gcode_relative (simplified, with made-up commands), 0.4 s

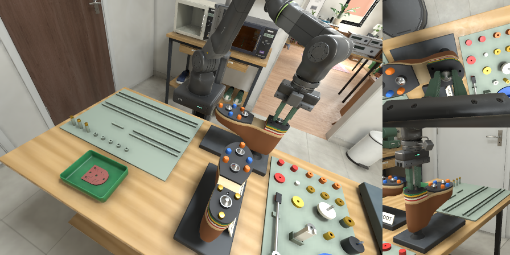R 419 417 222, 0 0 -100, 15 99 0, 22. Base. Camera 982 286 541, -72 -22 -66, -42 89 15

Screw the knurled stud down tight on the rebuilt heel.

G91 G1 X0.1 Y0.1 Z-1.1 A0.1 B0.2 C-45.5 S0.0
